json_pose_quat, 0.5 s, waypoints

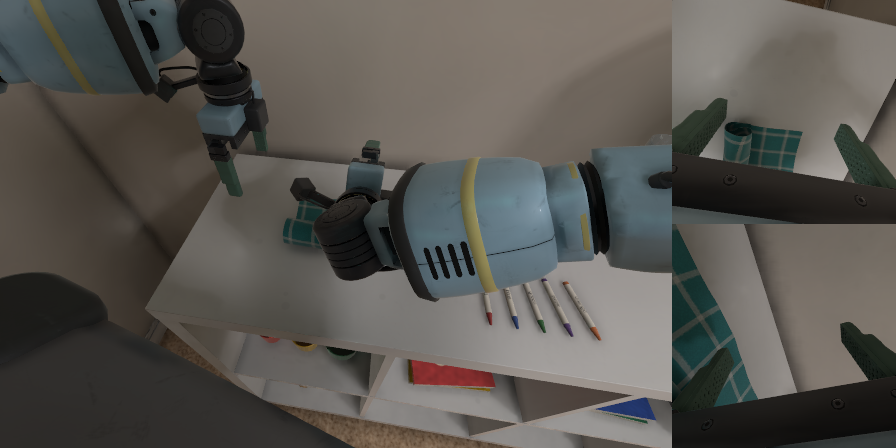R 593 130 855, 91 18 -38, 38 7 92, 109. L 522 321 880, -1 0 -100, 98 21 -1, 110. Base. Camera 214 30 1204, 59 25 -77, 39 -92 0
{"right": {"position": [0.593, 0.130, 0.855], "rotation": [0.350, 0.530, 0.641, 0.431], "gripper": 0.109}, "left": {"position": [0.522, 0.321, 0.880], "rotation": [0.003, -0.629, -0.777, 0.003], "gripper": 0.110}, "base": [0.000, 0.000, 0.000]}

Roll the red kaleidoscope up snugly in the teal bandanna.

{"right": {"position": [0.637, 0.139, 0.853], "rotation": [0.351, 0.527, 0.641, 0.433], "gripper": 0.110}, "left": {"position": [0.523, 0.321, 0.879]}}
